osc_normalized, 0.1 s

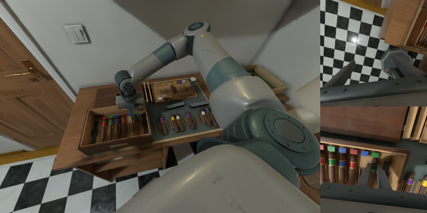R 505 -159 876, 0 0 -100, -42 -91 0, 22. L 483 376 1102, 0 0 -100, 0 -100 0, 128. Base. Head -37 50. Camera 117 -45 1435, 51 -38 -77, -60 -80 0

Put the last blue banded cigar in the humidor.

[-0.033, -0.057, 0.141, 0.000, 0.000, 0.000, 0.65, 0.000, 0.000, 0.000, 0.000, 0.000, 0.000, -1.00, 0.000, 0.000, 0.000, 0.000, 0.000]
